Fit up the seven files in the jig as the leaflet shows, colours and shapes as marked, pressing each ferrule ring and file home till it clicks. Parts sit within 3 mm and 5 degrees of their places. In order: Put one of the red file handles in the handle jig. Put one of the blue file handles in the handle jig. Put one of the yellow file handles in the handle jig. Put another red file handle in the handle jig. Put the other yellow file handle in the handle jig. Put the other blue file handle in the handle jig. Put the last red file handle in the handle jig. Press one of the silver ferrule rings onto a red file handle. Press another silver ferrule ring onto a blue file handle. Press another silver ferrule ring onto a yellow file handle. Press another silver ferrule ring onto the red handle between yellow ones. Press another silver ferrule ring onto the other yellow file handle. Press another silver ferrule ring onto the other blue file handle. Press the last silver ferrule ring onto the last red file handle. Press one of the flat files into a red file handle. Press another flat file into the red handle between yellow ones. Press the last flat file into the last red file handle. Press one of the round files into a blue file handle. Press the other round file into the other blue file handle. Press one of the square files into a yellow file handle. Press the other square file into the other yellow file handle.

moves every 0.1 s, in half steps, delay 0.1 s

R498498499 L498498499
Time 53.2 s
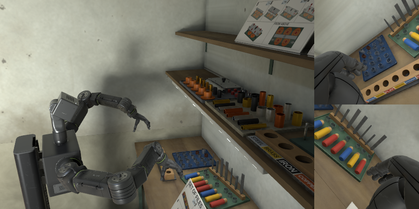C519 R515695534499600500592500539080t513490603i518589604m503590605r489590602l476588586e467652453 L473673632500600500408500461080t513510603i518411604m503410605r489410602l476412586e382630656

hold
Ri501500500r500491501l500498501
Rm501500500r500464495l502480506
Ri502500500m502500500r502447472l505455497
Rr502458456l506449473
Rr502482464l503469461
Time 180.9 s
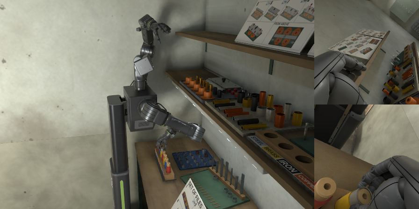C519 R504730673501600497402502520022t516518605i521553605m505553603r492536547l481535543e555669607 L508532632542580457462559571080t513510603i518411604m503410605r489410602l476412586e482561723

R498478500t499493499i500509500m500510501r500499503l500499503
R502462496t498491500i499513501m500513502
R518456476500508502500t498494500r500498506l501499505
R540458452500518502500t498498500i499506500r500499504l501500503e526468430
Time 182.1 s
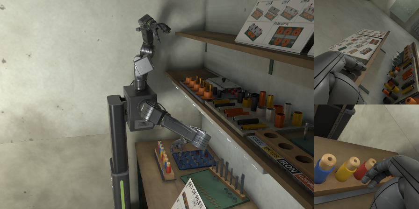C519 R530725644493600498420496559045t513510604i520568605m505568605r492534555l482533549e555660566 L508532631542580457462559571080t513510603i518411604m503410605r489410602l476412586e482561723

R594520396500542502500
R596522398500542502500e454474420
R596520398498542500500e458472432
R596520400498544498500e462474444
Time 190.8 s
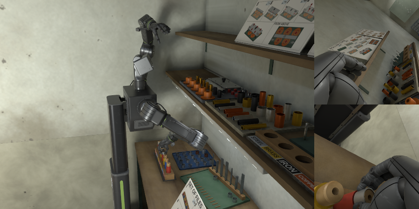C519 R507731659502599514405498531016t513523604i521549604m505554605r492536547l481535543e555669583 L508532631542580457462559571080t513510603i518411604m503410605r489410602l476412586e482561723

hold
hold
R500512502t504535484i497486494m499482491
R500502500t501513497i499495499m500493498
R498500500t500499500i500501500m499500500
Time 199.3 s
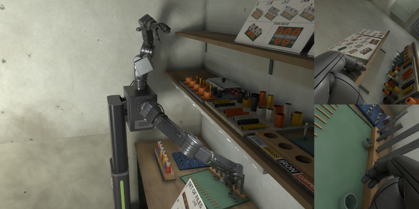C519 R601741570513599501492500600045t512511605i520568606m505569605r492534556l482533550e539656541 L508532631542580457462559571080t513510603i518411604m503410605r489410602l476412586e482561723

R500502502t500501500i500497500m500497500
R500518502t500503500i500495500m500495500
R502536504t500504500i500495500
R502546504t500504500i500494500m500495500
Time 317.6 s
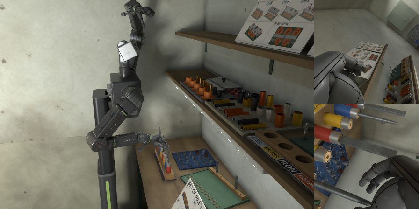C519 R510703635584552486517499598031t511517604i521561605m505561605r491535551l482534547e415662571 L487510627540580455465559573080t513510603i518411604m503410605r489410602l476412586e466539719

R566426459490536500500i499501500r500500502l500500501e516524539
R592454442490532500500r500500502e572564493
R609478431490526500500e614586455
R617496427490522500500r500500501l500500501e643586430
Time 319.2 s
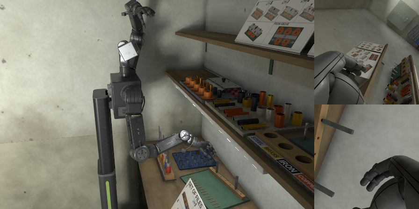C519 R579703599559547434570511570033t512516604i520563605m505562605r491534555l482533550e472683576 L487510627540580455465559573080t513510603i518411604m503410605r489410602l476412586e465539719

R595546484504532494500e607480529
R585546482504528494500e603472526
R577546481502526494500e597468526
R569546477502522496500e591464522
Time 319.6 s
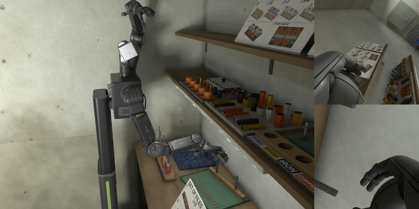C519 R597712594545545423584506553033t512516604i520563605m505562605r491534555l482533550e491680581 L487510627540580455465559573080t513510603i518411604m503410605r489410602l476412586e465539719

R561548475502518496500e581464527
R551550470502514498500
R541552466502512498500
R527544471
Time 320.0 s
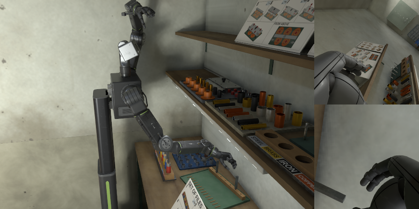C519 R608720589537545419590504543033t512516604i520563605m505562605r491534555l482533550e505674585 L487510627540580455465559573080t513510603i518411604m503410605r489410602l476412586e465539719

R513528481
hold
R500502498500500500500
R498498500
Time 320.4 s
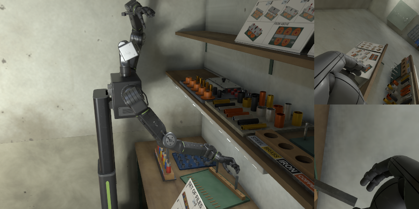C519 R610725586535545418591503541033t512516604i520563605m505562605r491534555l482533550e510671588 L487510627540580455465559573080t513510603i518411604m503410605r489410602l476412586e465539719

hold
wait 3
R496498500
hold
hold
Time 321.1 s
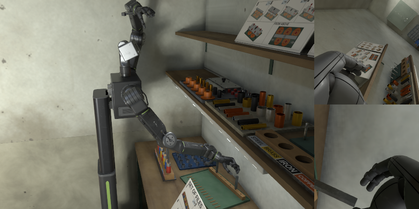C519 R610725586535545418591504541033t512516604i520563605m505562605r491534555l482533550e511671588 L487510627540580455465559573080t513510603i518411604m503410605r489410602l476412586e465539719

hold
R503516486t500502500i500498500m500498500
R511534474500502500500t500504500i500496500m500495500
R513542467i500495500
R511532474t500504500i500496500m500495500
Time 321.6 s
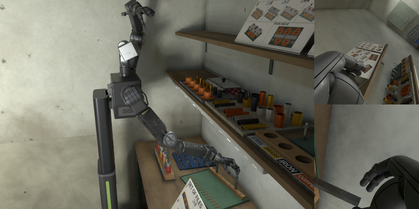C519 R611727584535545418591504541030t512518604i520561605m505560605r491534555l482533550e512670589 L487510627540580455465559573080t513510603i518411604m503410605r489410602l476412586e465539719

R505520482i500496500m500495500
Rt500503500i500496500m500495500
R498502496t500503500i500496500m500495500
Rt500503500i500495500m500495500
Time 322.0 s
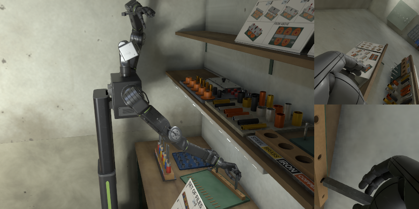C519 R613732581534545418592504540020t513522604i520555605m505554605r491534555l482533550e518665593 L487510627540580455465559573080t513510603i518411604m503410605r489410602l476412586e465539719

Rt500503500i500495500m500495500
Rt500503500i500495500m500495500
Rt500504500i500495500m500495500
Rt500504500i500495500m500495500
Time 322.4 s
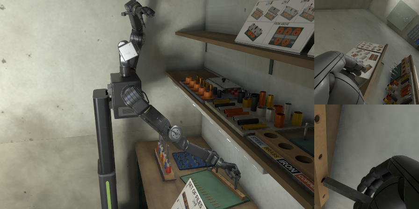C519 R613732581534545418592504540011t513525604i520549605m505548605r491534555l482533550e519664593 L487510627540580455465559573080t513510603i518411604m503410605r489410602l476412586e465539719

Rt500499500i500495500m500500499
Rt500504499i499498499m500498498
R496496500t501512496i498496498m499495497r500500498l501501499
Rt502519494i498494497m499492497l501500498
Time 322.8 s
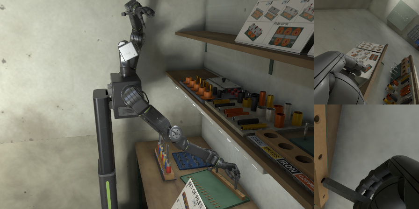C519 R613732581534545418592504540008t513524605i520546606m505546605r491534555l482533550e519664593 L487510627540580455465559573080t513510603i518411604m503410605r489410602l476412586e465539719

R496496498t502519494i498492497r500500498l501500498
Rm500491496r500500498l501500498
R496496500i498491496r500500498l501500498
Rr500500498l500500498
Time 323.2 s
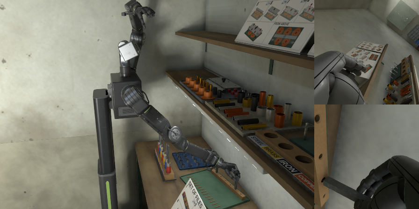C519 R613732580534545418592504540006t513527604i519547606m505545605r491534553l483533548e518665593 L487510627540580455465559573080t513510603i518411604m503410605r489410602l476412586e465539719

Rt501517494r500500498l500500498
R498490500
R498476500i499492497m498491495r500500498l500500498
R498458502
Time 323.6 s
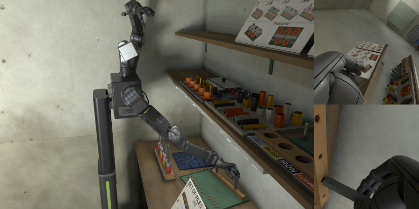C519 R613732581534545418592504540006t513527604i519546605m507545605r492534550l482533545e518665592 L487510627540580455465559573080t513510603i518411604m503410605r489410602l476412586e465539719

R494444502
R486438511498496500500r500501498l500501499
R473440525498492500500
R456446540496488502500
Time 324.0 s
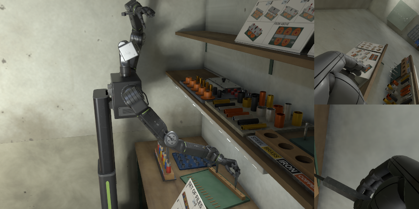C519 R612724581534545418591504540006t513527604i520546605m507545605r492534549l482533544e512670586 L487510627540580455465559573080t513510603i518411604m503410605r489410602l476412586e465539719

R442450557494486502500
R431450567492482502500
R421450579492478502500
R414450586492476502500
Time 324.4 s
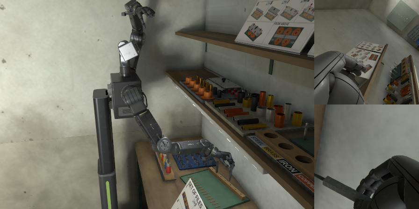C519 R605716589540544420588506547006t513527604i520546605m507545605r492535548l482534543e502676581 L487510627540580455465559573080t513510603i518411604m503410605r489410602l476412586e465539719

R408450592492476504500
R406450592490476504500
R406452594490476504500e454514496
R406454594492474502500
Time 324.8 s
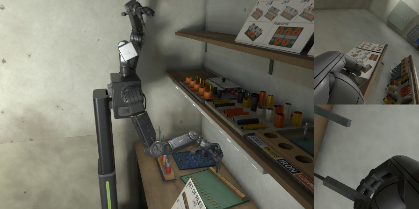C519 R593709602549542424581510558006t513527604i520546605m507545605r492535548l482534543e491680579 L487510627540580455465559573080t513510603i518411604m503410605r489410602l476412586e465539719

R406454594492474502500
R404456594492474502500
R402456592492474504500i498493497m498490495r500501499l500501500
R402458592494472504500
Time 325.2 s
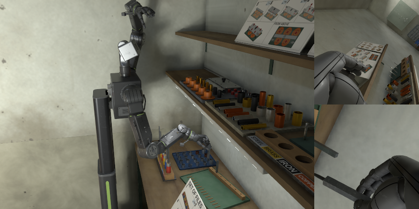C519 R576700620560539431570515570006t513527604i520546605m507545605r492535548l482534543e483682579 L487510627540580455465559573080t513510603i518411604m503410605r489410602l476412586e465539720

R400460590496472502500
R398464589498470502500
R396466587498470502500
R394468585500468502500
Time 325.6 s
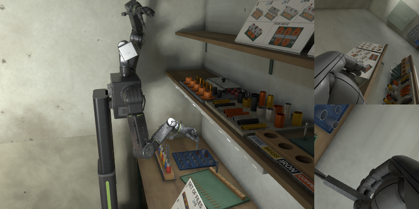C519 R560694635570539440558519580006t513527604i519546605m507545605r492536547l482535543e477684582 L487510627540580455465559573080t513510603i518411604m503410605r489410602l476412586e465539720

R391470583504466502500
R387476579506464502500e466502499
R385480575510462502500
R383488571512460501500
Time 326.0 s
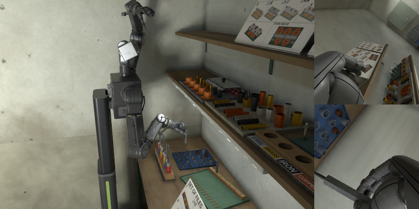C519 R542689649580540455541518589006t513527604i519546605m507545605r492536547l482535543e470684583 L487510627540580455465559573080t513510603i518411604m503410605r489410602l476412586e465539720

R381494565516458501500
R381504561518456501500
R384514555518456501500t500517494i499493498m498489494r500501500
R392530551518454501500
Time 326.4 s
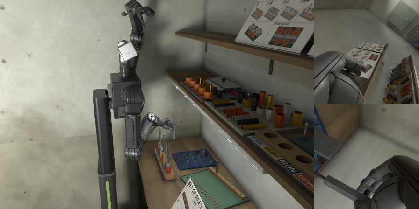C519 R524687661587544478519511597006t513527604i519546605m507545605r492536547l482535543e464684580 L487510627540580455465559573080t513510603i518411604m503410605r489410602l476412586e466539720

R404548544516454501500
R423564535514458501500
R447578522510462502500
R468570511506472502500
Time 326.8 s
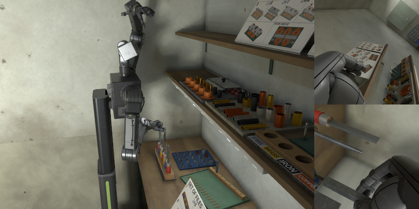C519 R507694670589545504494503600006t513527604i520546606m508545605r492536547l482535543e461683573 L487510627540580455465559573080t513510603i518411604m503410605r489410602l476412586e466539720

R484546505
hold
hold
Ri499494498m496488493
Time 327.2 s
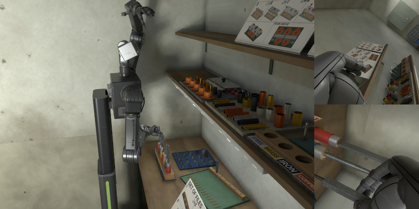C519 R504702672588545516482500598006t513527604i520546606m508545605r492536547l482535543e463682569 L487510627540580455465559573080t513510603i518411604m503410605r489410602l476412586e465539720

hold
R498500500
hold
R500502500
hold
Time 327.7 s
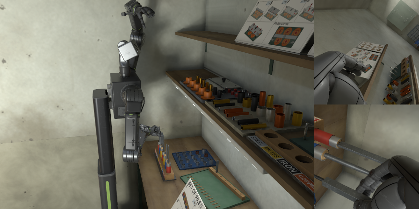C519 R504703672588545516482500598006t513527604i521546606m508545605r492536547l482535543e463682569 L487510627540580455465559573080t513510603i518411604m503410605r489410602l476412586e465539720

hold
hold
R500502500
R500506500
R498510500
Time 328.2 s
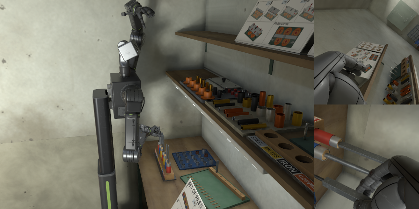C519 R504703672588545516482500598006t513527604i521546606m508545605r492536547l482535543e463682569 L487510627540580455465559573080t513510603i518411604m503410605r489410602l476412586e465539720

R498512500
R498514498
R498514498
hold
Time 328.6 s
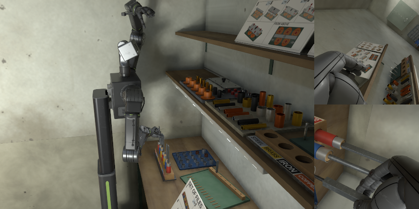C519 R504705672588545516482500598006t513527604i521546606m508545605r492536547l482535543e463682569 L487510627540580455465559573080t513510603i518411604m503410605r489410602l476412586e465539720

hold
hold
hold
R498508502498496498500t503527488i497490496m496484490e516500497
R498516502496490498500t505536479i496485492m496479485e524500495
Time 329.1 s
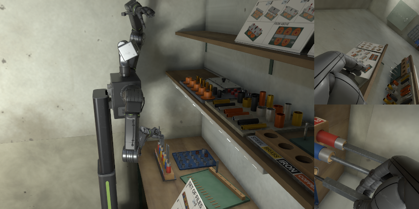C519 R504706672588545516482500598005t513527604i521546606m507545605r492536547l482535543e462682569 L487510627540580455465559573080t513510603i518411604m503410605r489410602l476412586e465539720

R498524502494486498500t505537479i496484492
R498526502494486498500t504537478i496482491m498479486
R498524502t504537479
R498518502498494500500
